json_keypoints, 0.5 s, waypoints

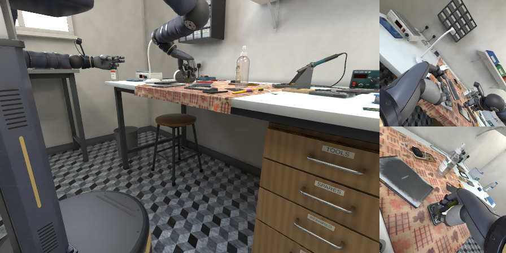R 557 -156 817, 9 -12 -99, 50 -86 15, 9, tips 15 35 125, 24 60 126, 7 59 125, -10 40 66, -21 39 59. L 470 230 905, 29 -96 0, -96 -29 0, 35, tips 15 -22 124, 24 -72 125, 6 -72 125, -10 -40 66, -22 -39 59. Base. Camera -283 -670 856, 82 49 -29, 52 -86 0
{"right": {"points": [546.3, -141.5, 936.2, 549.4, -143.3, 815.4, 563.8, -168.2, 819.6], "thumb": [15.0, 35.4, 124.8], "index": [24.1, 59.8, 125.5], "middle": [6.5, 59.1, 125.4], "ring": [-9.7, 40.4, 65.6], "little": [-21.4, 38.9, 59.4]}, "left": {"points": [435.4, 344.3, 904.5, 444.2, 221.5, 904.5, 496.6, 237.5, 904.7], "thumb": [15.4, -22.1, 124.1], "index": [23.6, -72.0, 125.2], "middle": [6.0, -71.9, 125.3], "ring": [-9.7, -39.9, 65.7], "little": [-21.6, -38.5, 59.3]}, "base": [0.0, 0.0, 0.000]}

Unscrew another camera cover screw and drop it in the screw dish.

{"right": {"points": [546.7, -142.6, 930.0, 551.4, -148.2, 809.8, 561.3, -165.3, 812.6], "thumb": [16.9, 50.6, 118.8], "index": [22.7, 51.6, 123.2], "middle": [5.4, 51.7, 121.9], "ring": [-9.7, 40.4, 62.6], "little": [-20.5, 40.1, 56.0]}, "left": {"points": [436.3, 344.0, 904.1, 445.2, 221.3, 904.0, 497.4, 237.2, 904.1], "thumb": [15.6, -22.1, 124.4], "index": [23.6, -71.5, 125.2], "middle": [6.0, -72.0, 125.3], "ring": [-9.8, -39.9, 65.7], "little": [-21.4, -39.0, 58.7]}}
